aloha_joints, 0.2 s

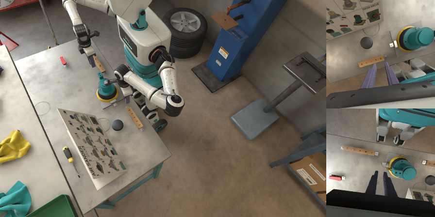R joints 112 33 -97 117 -71 86 80, 362 -97 189, 0 1 -100, -4 100 1, 20. L joints 116 63 -102 138 -74 89 64, 300 228 167, 0 0 -100, -15 -99 0, 31. Torso joints 395. Base. Camera 526 801 1203, -32 -34 -88, -83 56 8
[2.029, 1.107, -1.788, 2.402, -1.292, 1.552, 1.115, 0.24, 1.958, 0.583, -1.694, 2.046, -1.243, 1.496, 1.397, 0.15, 0.395, 0.000, 0.000, 0.000]

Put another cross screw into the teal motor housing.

[2.030, 1.105, -1.788, 2.402, -1.291, 1.554, 1.117, 0.24, 1.940, 0.769, -1.725, 2.192, -1.294, 1.504, 1.113, 0.15, 0.395, 0.000, 0.000, 0.000]
